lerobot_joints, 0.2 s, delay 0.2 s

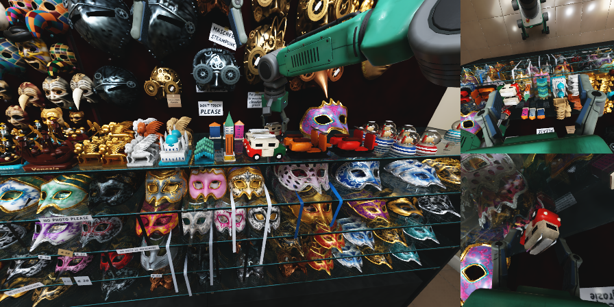R joints 137 7 26 59 -44 -71 75, 689 -285 1174, 33 -26 -91, 77 63 10, 66. L joints 156 -8 54 50 -16 -109 48, 402 -10 1374, 0 0 -100, 0 100 0, 116. Torso joints 286. Base. Camera 135 -17 1324, 90 -15 -41, -17 -99 0
{"right_j1.pos": 137.0, "right_j2.pos": 7.2, "right_j3.pos": 26.2, "right_j4.pos": 58.6, "right_j5.pos": -44.3, "right_j6.pos": -70.5, "right_j7.pos": 74.9, "right_grip.pos": 57, "left_j1.pos": 156.1, "left_j2.pos": -7.8, "left_j3.pos": 53.9, "left_j4.pos": 50.1, "left_j5.pos": -15.8, "left_j6.pos": -108.7, "left_j7.pos": 47.7, "left_grip.pos": 100, "t1.pos": 286.1, "forward.pos": 0.0, "left.pos": 0.0, "turn_left.pos": 0.0}

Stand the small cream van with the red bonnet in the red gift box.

{"right_j1.pos": 136.6, "right_j2.pos": 7.4, "right_j3.pos": 25.9, "right_j4.pos": 59.0, "right_j5.pos": -44.4, "right_j6.pos": -69.6, "right_j7.pos": 75.1, "right_grip.pos": 24, "left_j1.pos": 156.1, "left_j2.pos": -7.7, "left_j3.pos": 53.9, "left_j4.pos": 50.1, "left_j5.pos": -15.7, "left_j6.pos": -108.7, "left_j7.pos": 47.7, "left_grip.pos": 100, "t1.pos": 286.1, "forward.pos": -0.1, "left.pos": 0.0, "turn_left.pos": 0.0}
